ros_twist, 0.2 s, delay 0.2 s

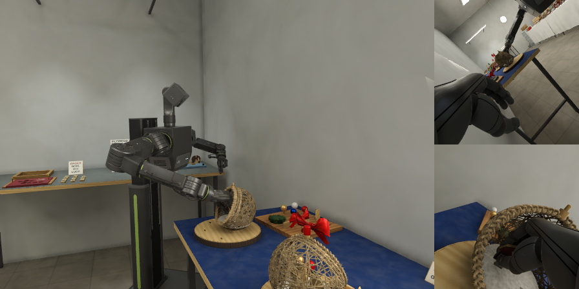R 463 -358 88, 24 35 -90, 79 47 40, 1, tips 12 32 104, 20 45 106, 4 46 105, -9 36 47, -18 35 42. L 242 331 106, 14 -39 -91, -31 85 -42, 22, tips 12 -22 104, 20 -56 106, 5 -57 105, -8 -34 56, -18 -33 50. Base. Camera 758 -1516 473, -28 96 -10, 96 28 -2

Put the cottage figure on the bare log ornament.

right_twist: {linear: {x: -0.005, y: -0.003, z: -0.003}, angular: {x: -0.08, y: 0.08, z: 0.00}}
right_gripper: {position: 0.000}
right_thumb: {thumb_x: 0.000, thumb_y: 0.000, thumb_z: 0.000}
right_index: {index_x: 0.000, index_y: 0.000, index_z: 0.000}
right_middle: {middle_x: 0.000, middle_y: 0.000, middle_z: 0.000}
right_ring: {ring_x: 0.000, ring_y: 0.000, ring_z: 0.000}
right_little: {little_x: 0.000, little_y: 0.000, little_z: 0.000}
left_twist: {linear: {x: 0.000, y: 0.000, z: 0.000}, angular: {x: 0.00, y: 0.00, z: 0.00}}
left_gripper: {position: 0.022}
left_thumb: {thumb_x: 0.000, thumb_y: 0.000, thumb_z: 0.000}
left_index: {index_x: 0.000, index_y: 0.000, index_z: 0.000}
left_middle: {middle_x: 0.000, middle_y: 0.000, middle_z: 0.000}
left_ring: {ring_x: 0.000, ring_y: 0.000, ring_z: 0.000}
left_little: {little_x: 0.000, little_y: 0.000, little_z: 0.000}
cmd_vel: {linear: {x: 0.000, y: 0.000}, angular: {z: 0.00}}
